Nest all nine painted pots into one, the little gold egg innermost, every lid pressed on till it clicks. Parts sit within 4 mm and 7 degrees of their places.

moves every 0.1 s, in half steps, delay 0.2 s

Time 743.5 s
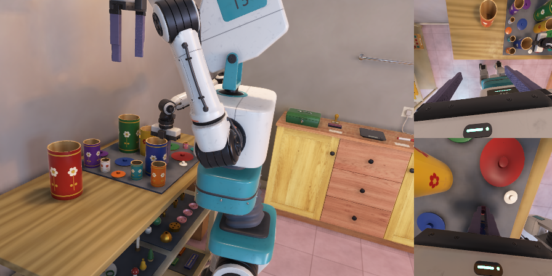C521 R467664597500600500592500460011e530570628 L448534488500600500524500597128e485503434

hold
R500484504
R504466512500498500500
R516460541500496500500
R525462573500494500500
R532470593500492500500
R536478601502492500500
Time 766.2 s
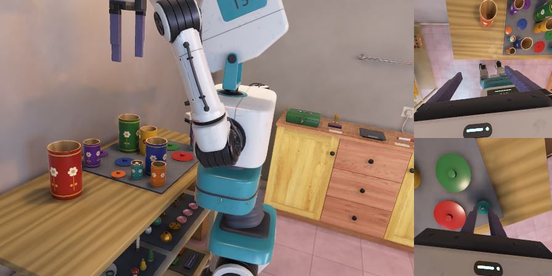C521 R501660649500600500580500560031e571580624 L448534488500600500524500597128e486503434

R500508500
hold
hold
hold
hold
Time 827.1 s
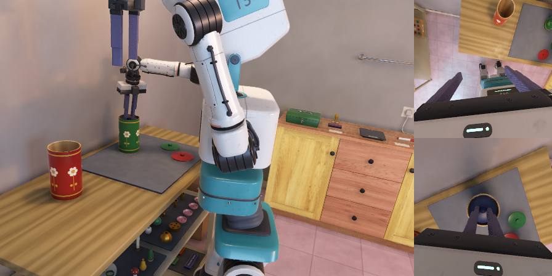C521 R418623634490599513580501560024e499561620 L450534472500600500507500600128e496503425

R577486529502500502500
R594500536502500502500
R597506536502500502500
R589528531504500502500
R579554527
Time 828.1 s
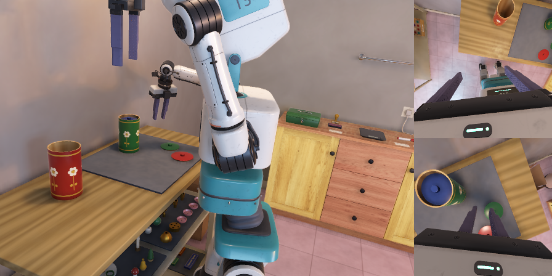C521 R454629647486597518580500559037e537576629 L450534472500600500507500600128e496503425

R549588518502500502500e552528488
R535580513502500502500e536516491
R516564505502500502500e516508495
R506540502
R502518500
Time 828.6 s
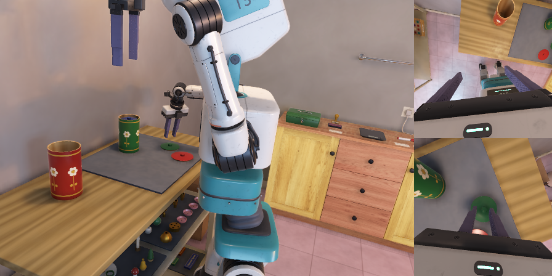C521 R467653652485597520580501559037e552584626 L450534472500600500507500600128e496503425

R500506500
hold
hold
R500516502
R498530502500500500463
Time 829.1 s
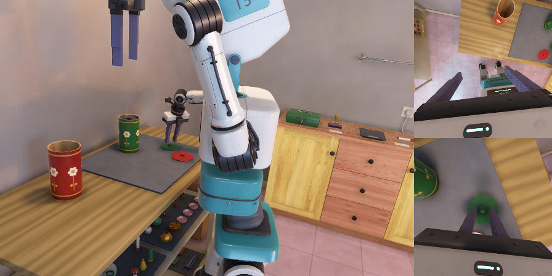C521 R468659652484597521580500559037e552584626 L450534472500600500507500600128e496503425

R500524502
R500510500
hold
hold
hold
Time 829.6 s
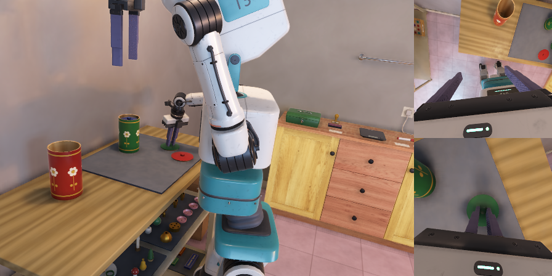C521 R468664653484597521581500559019e551583626 L450534472500600500507500600128e496503425

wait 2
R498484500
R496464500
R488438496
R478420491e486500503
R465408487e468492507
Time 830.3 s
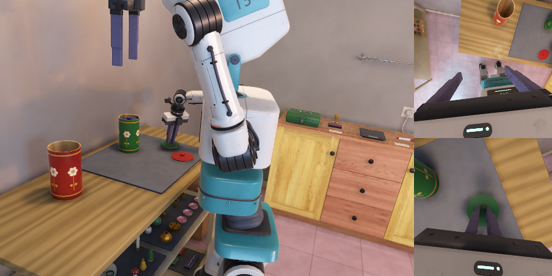C521 R468658653484597520580500559019e552583626 L450534472500600500507500600128e496503425

R459406486e460482510
R459408484
R457408484
R451412484
R445418480
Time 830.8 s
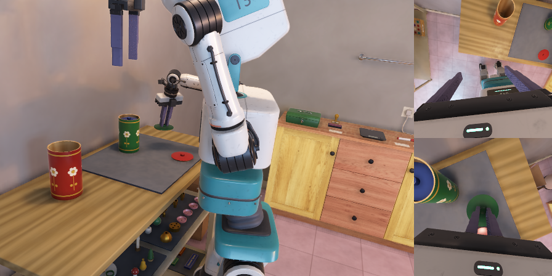C521 R458633649484597521580500559019e544580628 L450534472500600500507500600128e496503425

R433428475
R423442471
R413462469e417444485
R407480466e417450479
R409492468e421464475
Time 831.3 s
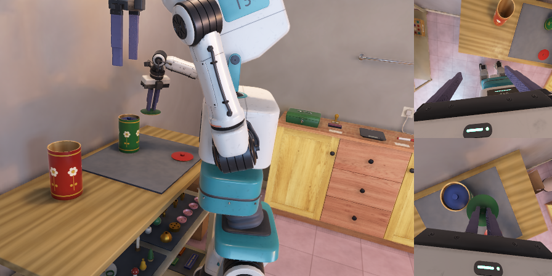C521 R440614642485597520580500559019e525569628 L450534472500600500507500600128e496503425

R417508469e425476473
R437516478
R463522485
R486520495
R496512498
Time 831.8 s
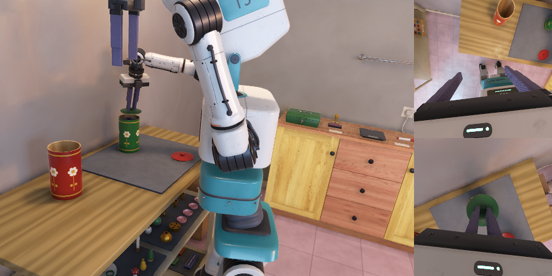C521 R419615635485597521581500559019e504559622 L450534472500600500507500600128e496502425

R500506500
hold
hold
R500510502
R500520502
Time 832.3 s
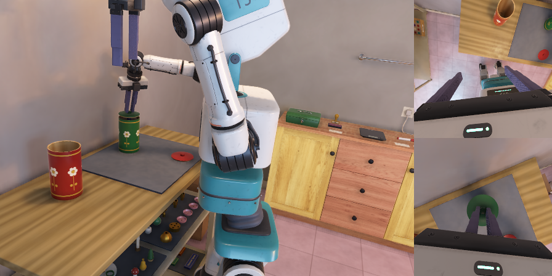C521 R418617634484597521580500559019e503560621 L450534472500600500507500600128e496502425

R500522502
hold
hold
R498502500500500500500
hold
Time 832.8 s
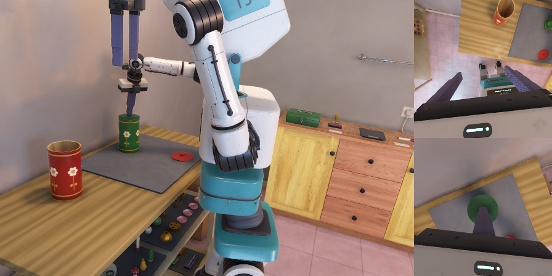C521 R418620635484596521580501559000e503561621 L450534472500600500507500600128e496502425

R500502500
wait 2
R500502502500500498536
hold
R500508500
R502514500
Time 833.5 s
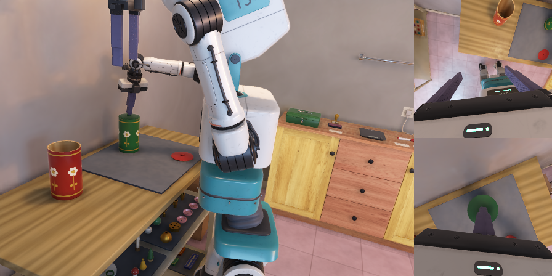C521 R418620635484597521580500559000e503561621 L450534472500600500507500600128e496502425

hold
R500502500
hold
R500500500500500500464
hold
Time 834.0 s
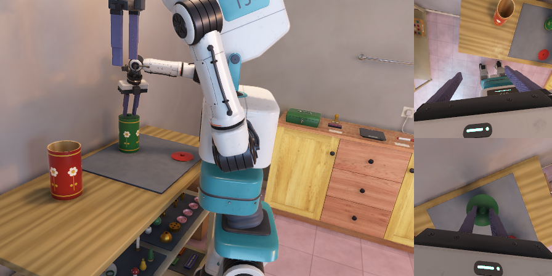C521 R418622635485597521580500559036e503562622 L450534472500600500507500600128e496502425

hold
hold
hold
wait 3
R500514502
R502528502
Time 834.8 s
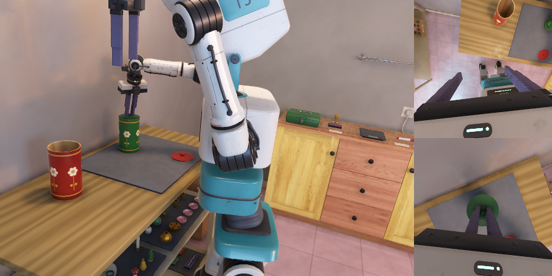C521 R418622635485597521580500559019e503562622 L450534472500600500507500600128e496502425

R504540504
R506552506
R506554506
hold
hold
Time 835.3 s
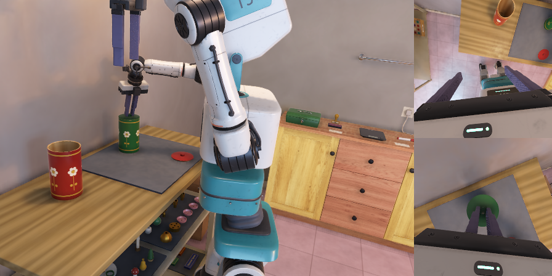C521 R418622635482596523580501560019e504562622 L451534471500600501507499600128e496502425

R508558506496500494500
R508560506494500494500
R506560506
hold
hold
R504532504498500496500
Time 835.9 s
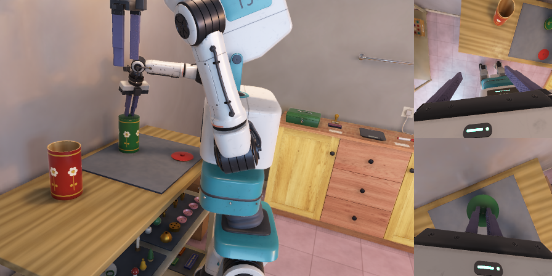C521 R418622635480595522580502560019e505563622 L451534471500600501507499600128e496502425

R500506502502500498500
R500494502
R500486500
R500478500
R498472498
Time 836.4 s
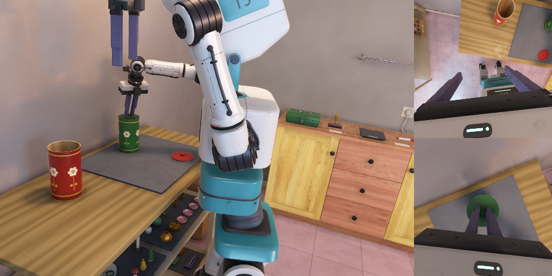C521 R417622635481596523580501560019e505563623 L450534472500600500507500600128e496503425

R500480498
hold
R500496500
hold
hold
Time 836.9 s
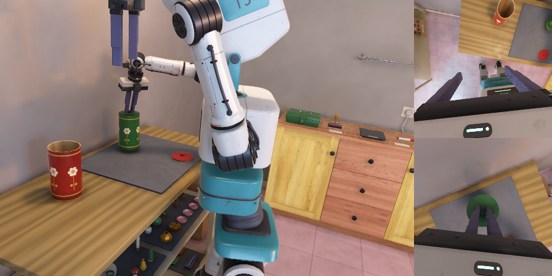C521 R418617635482596523580501560019e505561622 L450534472500600500507500600128e496502425

hold
R506498488
R513498473
R522498457
R530498441
R535498429
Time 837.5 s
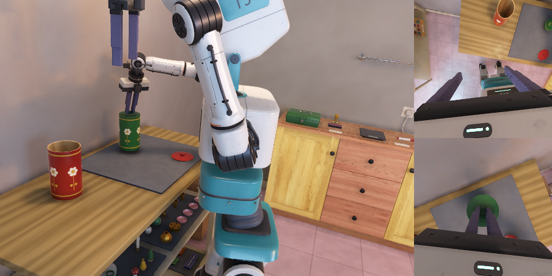C521 R419617631481595524580501560019e506562623 L450534472500600500507500600128e496502425

R537496422e516498505
R541498422e514494503
R541498420e508494502
R541500420e502496500
R539498420e496494498
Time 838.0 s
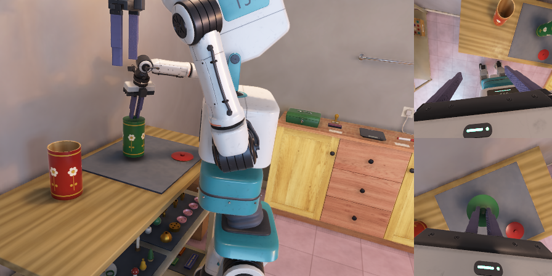C521 R429617611481595524580501560019e510562624 L450534472500600500507500600128e496502425

R539498420e492492496
R539498420e486488493
R539498420e482486491
R539498422e478482489
R537498424
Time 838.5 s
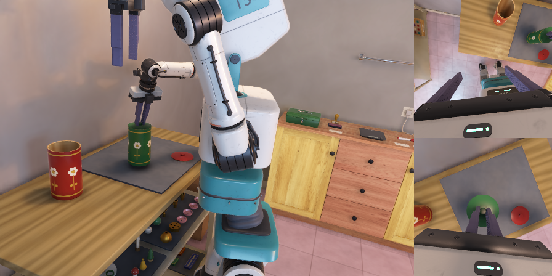C521 R440617590481595524580501560019e509560623 L450534472500600500507500600128e496503425

R533500433
R524506451
R515514469
R507520486
R502522496
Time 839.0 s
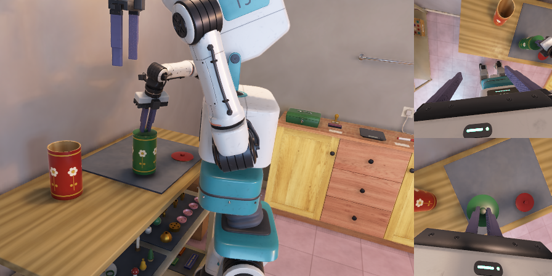C521 R448618573481595523580501560019e502556620 L450534472500600500507500600128e496502425

R500524500
R502530502
R504542504
R504554504
R502556504
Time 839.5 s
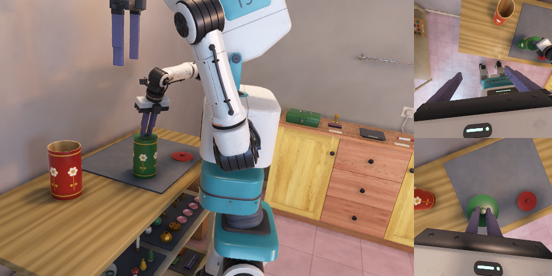C521 R449622571480595524580502559019e501557620 L451534472500600500507500600128e496502425

R494502504500500498500
hold
R494504504
hold
hold
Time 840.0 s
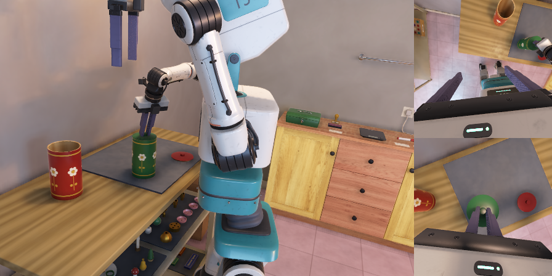C521 R447622572480595525580501559019e500557619 L449534472500600500507500600128e496502425

hold
R502504500500500500500
hold
L500510504500496498500
L498522512500490496500e482504495
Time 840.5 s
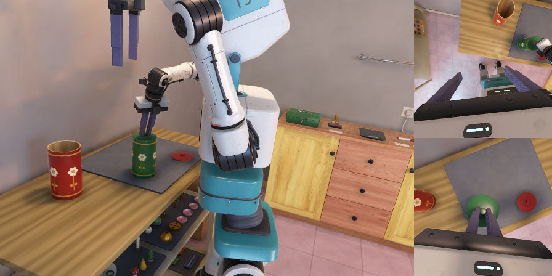C521 R448622572480595525581501559019e500557619 L450534472500600500507500600128e496502425

L495538522500482490500e472510501
L493554532499474486500
L495564538501470484500e466514509
L496566542503470486500e462518501
L494568542503468486500
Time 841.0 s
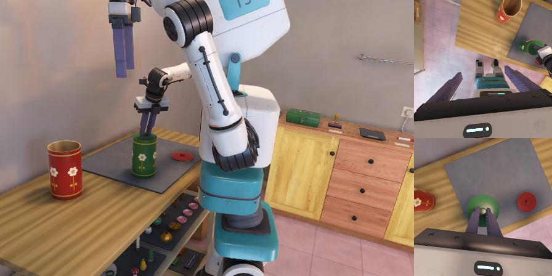C521 R448622572480595525581501559019e500557619 L449544477508600500491500600128e492504425

L494568542503468484500
L494566544505468484500
L494566544507468486500
L492568542507468486500
L492566544510468488500e466524491
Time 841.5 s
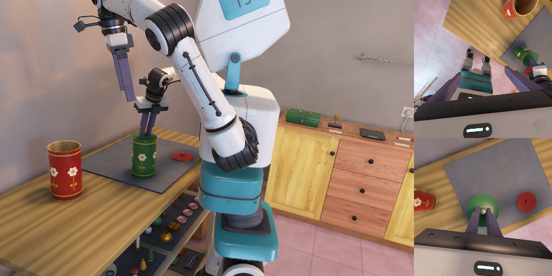C521 R448622572480595525581501559019e500557619 L448562489522597508462501592128e482509427

L492566546510468488500e470524489
L492566544512468488500e474522493
L492566544512468488500e478520495
L490566544512468490500e478520495
L490566546514468489500e478522495
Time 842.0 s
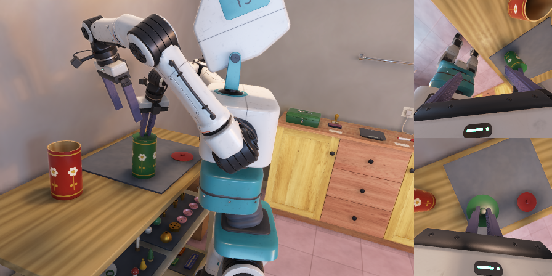C521 R448622572480595525581501559019e500557619 L446581501529593524436500577128e474515427

L490566548516468489500
L490568550516470489500
L492570554518472487500
L494570556522474487500
L494570558526474489500e464548493
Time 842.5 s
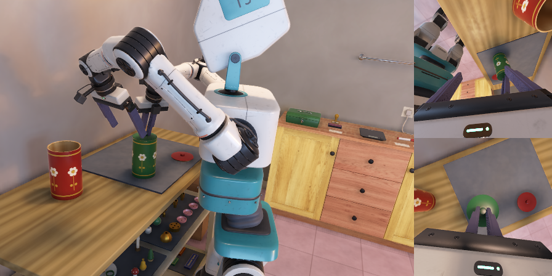C521 R448622572480595525581501559019e500557619 L444599515529585544416500555128e467522426

L496570562528478489500
L499570564528482489500
L501570566530484489500
L503568566534486491500
L503566566534486491500
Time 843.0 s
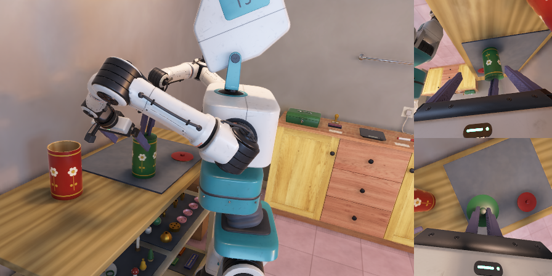C521 R448622572480595525581501559019e500557619 L443618531527568568407501536128e456538425

L501566568534486491500
L501564574532488493500
L505558578528490495500
L507550580522490497500
L509542580516492497500e512590552
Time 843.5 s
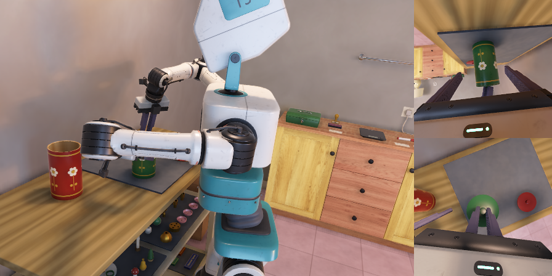C521 R448622572480595525581501559019e500557619 L444636550523543587403501525128e447572425

L509532576512496500500e514566559
L511524572508496500500e514546561
L511520566
L510514560
L508510544
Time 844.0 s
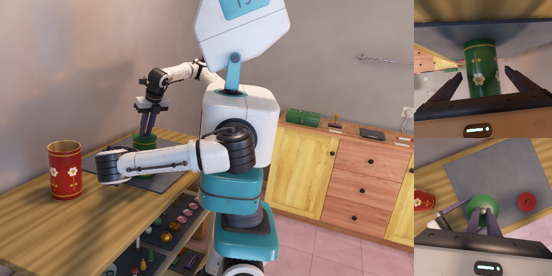C521 R448622572480595525581501559019e500557619 L447646570519532593402501520128e450595439

L505506528
L501504514
L500502506502500500500
L500500500
L500500498500500500460
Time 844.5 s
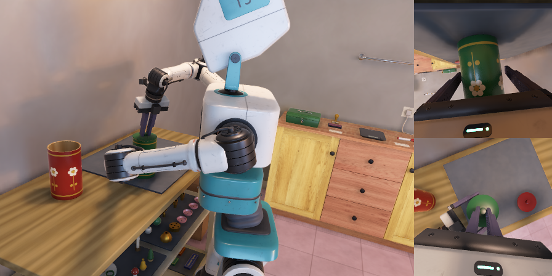C521 R448622572480595525581501559019e500557619 L449648579519531593402500520128e453598449

L500500500500500500460
L500500500500500500460
L500500500500500500460
L496500500500498500490
L496500500500500500490
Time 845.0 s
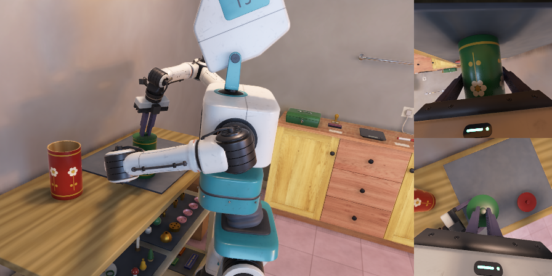C521 R448622572480595525581501559019e500557619 L449648579519531593402500520101e453599449

L496500500500500500490
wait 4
R502502500 L496502500
R502500500 L496504500
R502496500 L496506500
R502492500 L496508498
R502488500 L496512498
R502484500 L496516498
R500480500 L496518496
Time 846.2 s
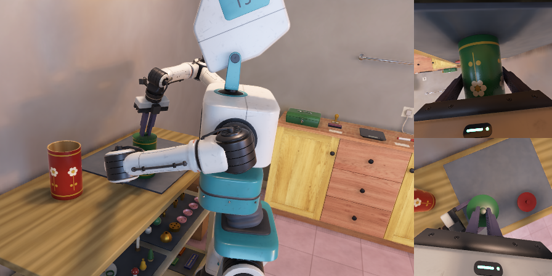C521 R448622572480595525581501559019e500557619 L449648579519531593402500520100e453599449

R500480500 L498520496
R500492500 L498522494
R498496500 L498524494
R498498502
R498498502
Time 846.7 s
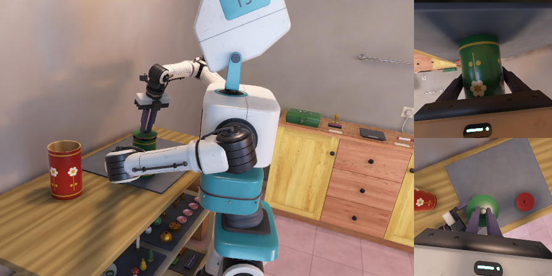C521 R448618572480595525581501559019e500556619 L449648579519530593402501520100e454599449

hold
hold
hold
R494512502 L498514498
R492524502 L498506500
R494528502 L498504500
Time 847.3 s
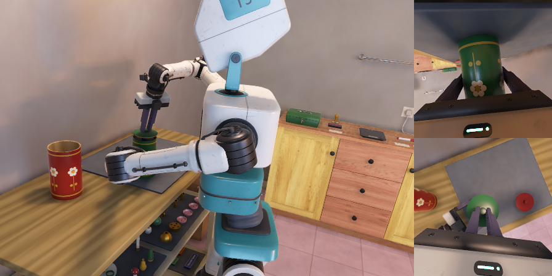C521 R448618572480595525581501559019e501556619 L449648579519530593402501520100e454599449

R500528502
R502532502 L498504500498500502500
R502540502
R502542502
hold
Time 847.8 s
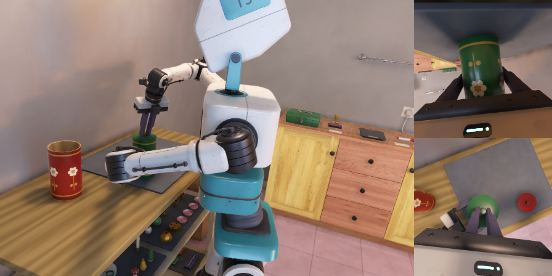C521 R447622572479594526581501559019e500557619 L449648579519530593402500520100e454599449

hold
R500522502498500498500
R498506500 L498502500498500502528
R498502500500500500500
hold
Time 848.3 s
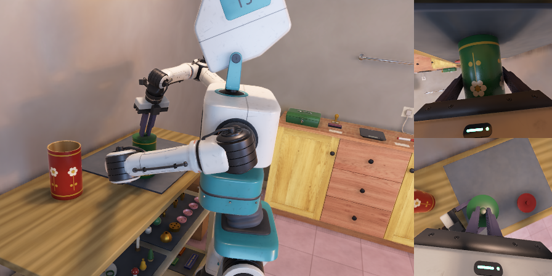C521 R447622572479594527581501559019e499557619 L449648579519530593402501520100e454599449

hold
hold
hold
L500500498
L497496484
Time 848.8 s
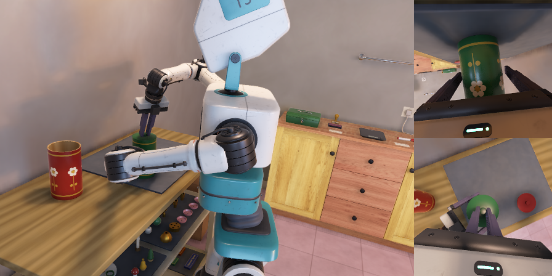C521 R447622572480594527581501559019e499557619 L449648579519531593402500520128e453599449

L493492464
L488486440
L487482422498502500500
L487476414496504500500
L489474414494506500500
